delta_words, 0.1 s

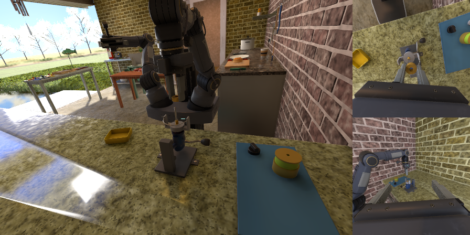R -309 -7 880, 47 9 -88, -88 -4 -48, 110. L -17 159 465, 0 100 0, 76 0 -65, 28. Base. Camera 385, -5 45 89, 99 11 0

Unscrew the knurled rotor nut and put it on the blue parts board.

R right 0 tipaway 0 L right 44 up 7 near 17 cw 6 close 28 B500500500
